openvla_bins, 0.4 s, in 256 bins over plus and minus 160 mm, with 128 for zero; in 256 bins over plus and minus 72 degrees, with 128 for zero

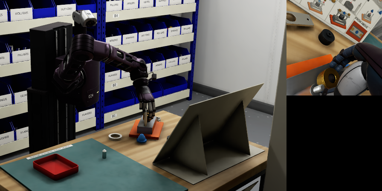R 19 77 1959, -4 95 31, 40 30 -87, 40, tips 13 13 105, 20 66 105, 5 66 106, -8 34 56, -18 33 50. Base. Camera 759, 4 -95 -31

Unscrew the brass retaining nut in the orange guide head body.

128 128 128 129 127 128 89 128 133 128 128 123 128 128 122 128 128 128 128 128 128 128 128 128 128
